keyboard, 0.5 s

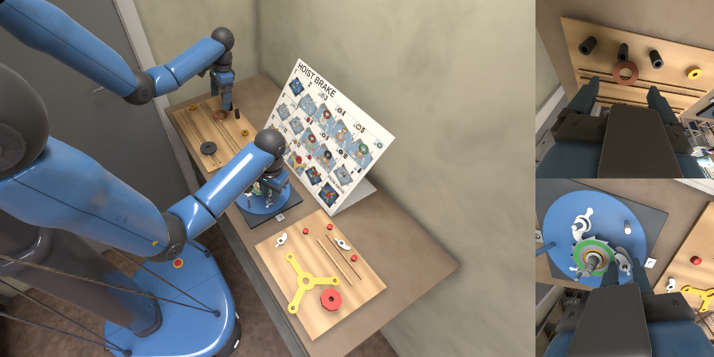R -2 737 484, 0 100 0, 84 0 -55, 28. L -189 705 898, -17 98 -10, 52 0 -86, 87. Base. Camera 790, -1 80 60, 100 1 0

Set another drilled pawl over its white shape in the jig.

R> d6 r51 s24 e1 z4
